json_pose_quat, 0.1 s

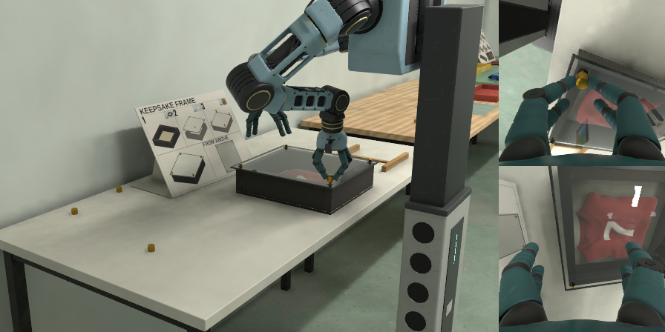R 489 -99 972, -16 0 -99, -99 0 16, 112, tips 18 -66 131, 19 66 131, -19 66 131, -19 -66 131. L 196 20 919, 6 -17 -98, 94 35 0, 13, tips 18 15 131, 19 -15 132, -19 -26 131, -19 26 131. Base. Camera -553 1505 1446, 55 -78 -30, -82 -57 0
{"right": {"position": [0.489, -0.099, 0.972], "rotation": [0.057, 0.706, -0.703, -0.059], "gripper": 0.112, "thumb": [0.018, -0.066, 0.131], "index": [0.019, 0.066, 0.131], "middle": [-0.019, 0.066, 0.131], "ring": [-0.019, -0.066, 0.131]}, "left": {"position": [0.196, 0.020, 0.919], "rotation": [0.073, 0.568, 0.818, -0.050], "gripper": 0.013, "thumb": [0.018, 0.015, 0.131], "index": [0.019, -0.015, 0.132], "middle": [-0.019, -0.026, 0.131], "ring": [-0.019, 0.026, 0.131]}, "base": [0.000, 0.000, 0.000]}

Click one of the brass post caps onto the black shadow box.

{"right": {"middle": [-0.019, 0.066, 0.132]}, "left": {"position": [0.197, 0.021, 0.917], "gripper": 0.000, "thumb": [0.018, 0.007, 0.129], "index": [0.019, -0.004, 0.128], "middle": [-0.019, -0.026, 0.132]}}
